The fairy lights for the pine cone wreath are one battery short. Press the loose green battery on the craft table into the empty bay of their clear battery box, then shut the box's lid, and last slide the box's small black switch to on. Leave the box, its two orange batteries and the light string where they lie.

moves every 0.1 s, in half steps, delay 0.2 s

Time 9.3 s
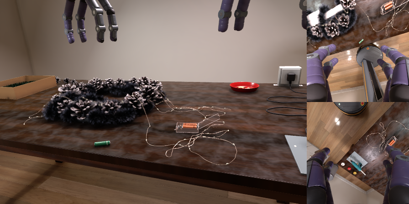C518 R552500355500600500458500591151t522413676i522587676m478587676r478413676e545451248 L455503419499600499582500443121t522572676i522432676m478432676r478568676e358430379

L505538487498428500500t500492500i500511500m500512500r500489500
L503540486498430500500t500492500i500512500m500512500r500488500e504494499
L505544487498430500500t500491499i500512499m500512499r500488499e501506506
L507546487498428500500t500491500i500512494m500512493r500488494e505500505
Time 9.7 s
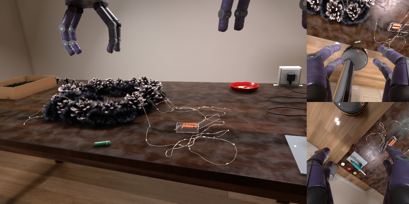C518 R552500355500600500458500591151t522413676i522587676m478587676r478413676e545451248 L456512416500600498600500494099t522563676i522444676m478445676r478556676e359428379

L505550489498428500500t500491500i500512487m500512487r500488487
L505552489500430500500t500491500i500513481m500513481r500487481
L505556487500430498500t500489494i500511485m500511486r500489485
L503562488500428498500t500488489i500509492m500508492r500491492e508504512
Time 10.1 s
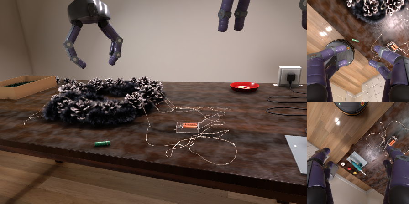C518 R552500355500600500458500591151t522413676i522587676m478587676r478413676e545451248 L458523413501600497588500548072t522552676i522461667m478461667r478539667e361428380

L503566488498428498500t500488484i500503498m500503498r500497498e508512520
L505572489498430498500t500488486i500503500m500503500r500497500e520498519
L505580489500430498500t500490491i500501500m500501500r500499500e534490522
L505586489500430498500t500499503i500504499m500504499r500496499
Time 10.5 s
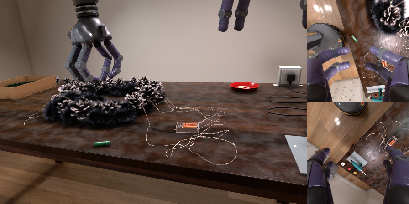C518 R552500355500600500458500591151t522413676i522587676m478587676r478413676e545451248 L459537411504600497550500587047t522537663i522470656m478470656r478530656e364427383

L505592489500436498500t500505505i500501500m500501500r500499500
L504594491500448498500t500500498
L501588494500466498500i500499500m500499500r500501500
L501576496500482500500t500495494
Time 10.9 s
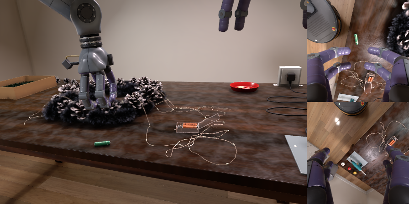C518 R552500355500600500458500591151t522413676i522587676m478587676r478413676e545451248 L460557408505600500502500600043t522535662i522473656m478473656r478527656e373426390

L501556496t500497498
L501538496
L501518496502500498500
hold
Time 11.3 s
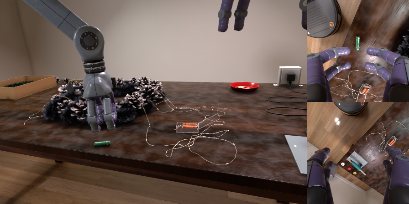C518 R552500355500600500458500591151t522413676i522587676m478587676r478413676e545451248 L460572408505600500489501599038t522529656i522472656m478472656r478528656e381432399

L500498500
hold
L500502500t500496500i500504500m500504500r500496500
L502512500t500495500i500505500m500505500r500495500
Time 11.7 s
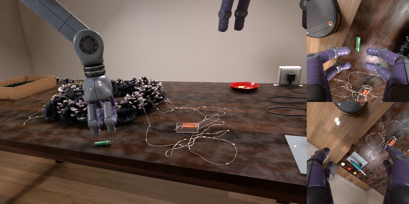C518 R552500355500600500458500591151t522413676i522587676m478587676r478413676e545451248 L460574407505600501489500599038t522529656i522472656m478472656r478528656e382433400

L502524500500502500500
L502532498t500497500i500505500m500505500r500495500
L502536500t500498500i500505500m500505500r500495500
L500534500t500497500i500505500m500505500r500495500
